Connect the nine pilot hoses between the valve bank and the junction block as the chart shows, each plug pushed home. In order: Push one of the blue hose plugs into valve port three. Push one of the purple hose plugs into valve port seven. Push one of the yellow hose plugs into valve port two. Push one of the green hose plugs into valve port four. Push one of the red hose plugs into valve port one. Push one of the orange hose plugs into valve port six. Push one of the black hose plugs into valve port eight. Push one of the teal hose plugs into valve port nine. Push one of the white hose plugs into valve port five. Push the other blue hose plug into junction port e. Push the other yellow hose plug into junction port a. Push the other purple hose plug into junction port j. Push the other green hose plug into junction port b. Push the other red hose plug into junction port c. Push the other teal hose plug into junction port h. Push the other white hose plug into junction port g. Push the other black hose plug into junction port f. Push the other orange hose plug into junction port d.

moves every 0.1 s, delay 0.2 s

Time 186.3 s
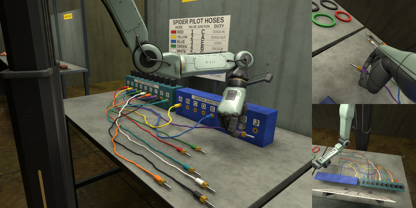C517 R570585439519598507439517422003t522540628i524570631m508554576r486552568e488520454

R499501498505483499500
R499501498504482499500
R500501498503482499500
R500501498503483498500
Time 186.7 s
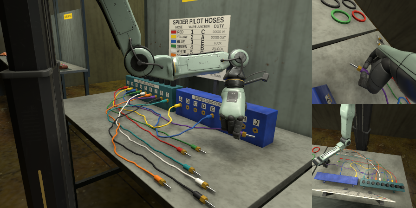C517 R570585438516597519462524411003t522540628i524570631m508554576r486552568e482523452

R500501498502483498500
R499501498502482498500
R500501499501482498500
R500501499500482498500
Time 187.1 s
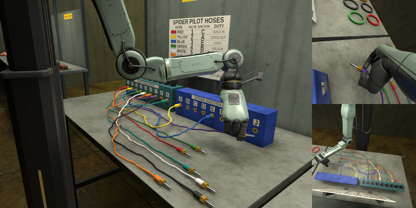C517 R570586438511595528491529405003t522540628i524570631m508554576r486552568e476524451

R500500499500482498500
R499500499499483498500
R499501499499483497500
R500501499498482497500
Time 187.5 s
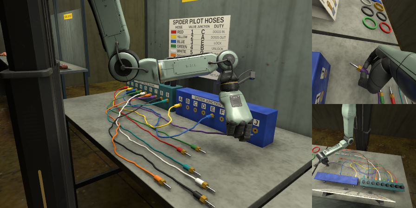C517 R569586438506595530518528406003t522540629i524570631m508554576r486552568e470526450

R500501499497482497500
R502501501497483497500
R504503503498484497500
R507505505498486498500
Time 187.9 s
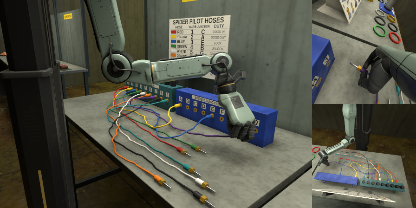C517 R569586437502596527541524412003t523540629i524570631m508554576r486552568e465527450

R509506506499490498500
R507503505500495499500
hold
R500500500
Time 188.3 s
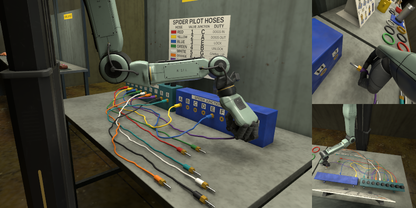C517 R572589439500597525557521421003t523540629i524570631m508554576r486552568e465526450

hold
R500500500
R504501503
R508501506500499500500
